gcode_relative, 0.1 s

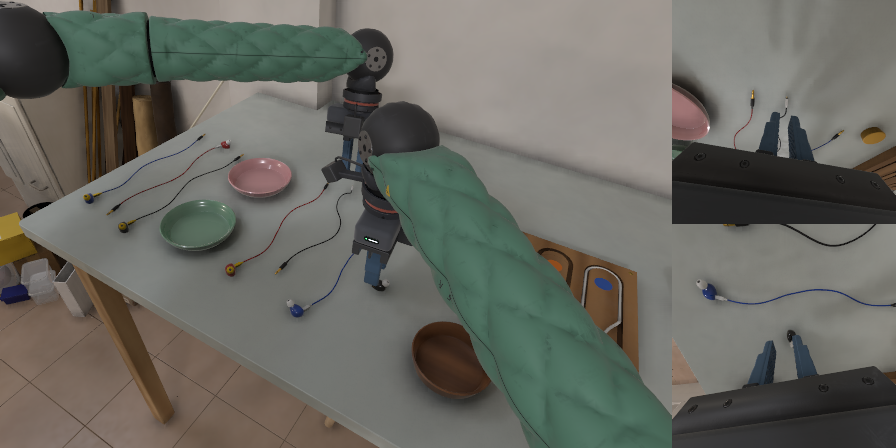R 816 -6 52, 1 1 -100, 93 36 2, 25. L 982 190 45, -22 -14 -96, 42 -91 4, 14. Camera 468 -226 484, 57 50 -66, 69 -72 6

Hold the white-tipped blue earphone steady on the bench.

T1 G91 G1 X-18.3 Y8.3 Z3.8 A-0.1 B0.3 C-3.5 S24.7
T2 G91 G1 X-3.0 Y-2.5 Z3.7 A-2.5 B-0.5 C-0.7 S13.8
